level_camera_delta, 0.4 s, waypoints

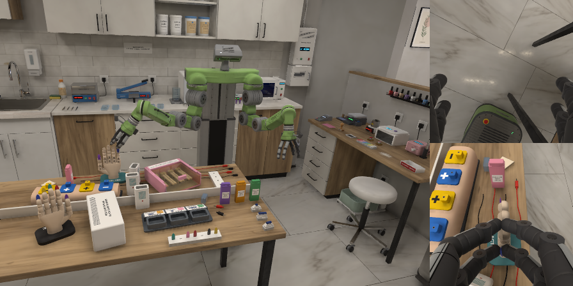R -507 619 1434, -60 78 -20, -30 1 95, 0, tips 19 -6 146, 18 7 146, -18 6 146, -18 -9 146. L 473 696 1561, 8 96 -25, -76 -10 -64, 126, tips 18 74 147, 18 -74 147, -18 -74 147, -18 74 147. Base. Camera 836, 2 38 93, 100 -5 0

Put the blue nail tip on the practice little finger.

R500497500t500503499i500497499m500495498r500505499 L500500500 B500500500
